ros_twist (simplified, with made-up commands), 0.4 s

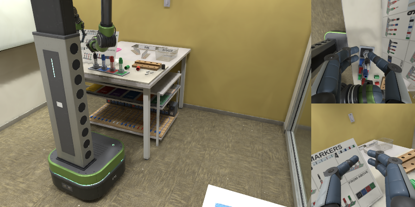R 521 128 997, 98 -19 -3, -19 -96 -22, 20, tips 0 -19 145, 12 18 147, -12 18 147. L 374 295 991, 0 1 -100, 100 -1 0, 20, tips 0 19 146, 12 -18 147, -12 -18 147. Base. Camera -1124 -1146 1437, 80 40 -45, 46 -89 2

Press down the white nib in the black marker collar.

right_twist: {linear: {x: 0.140, y: -0.184, z: 0.023}, angular: {x: 0.18, y: 0.14, z: -0.09}}
right_gripper: {position: 0.021}
right_thumb: {thumb_x: 0.000, thumb_y: 0.000, thumb_z: 0.000}
right_index: {index_x: 0.000, index_y: 0.000, index_z: 0.000}
right_middle: {middle_x: 0.000, middle_y: 0.000, middle_z: 0.000}
left_twist: {linear: {x: 0.043, y: -0.180, z: -0.039}, angular: {x: 0.00, y: 0.00, z: -0.66}}
left_gripper: {position: 0.020}
left_thumb: {thumb_x: 0.000, thumb_y: 0.000, thumb_z: 0.000}
left_index: {index_x: 0.000, index_y: 0.000, index_z: 0.000}
left_middle: {middle_x: 0.000, middle_y: 0.000, middle_z: 0.000}
cmd_vel: {linear: {x: 0.000, y: 0.000}, angular: {z: 0.000}}
